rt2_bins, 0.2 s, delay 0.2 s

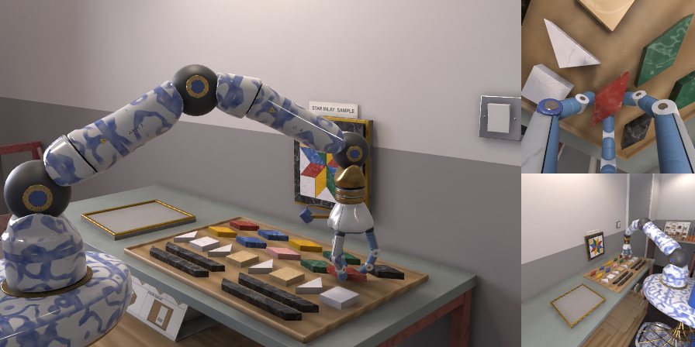R 566 -306 35, 0 0 -100, 99 13 0, 36, tips 0 -28 146, 24 16 146, -18 11 145. Base. Camera -317 -994 491, 66 72 -22, 73 -68 -2

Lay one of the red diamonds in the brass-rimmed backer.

0 128 128 133 128 128 128 216 128 128 128 129 127 127 128 127 128 128 128 128
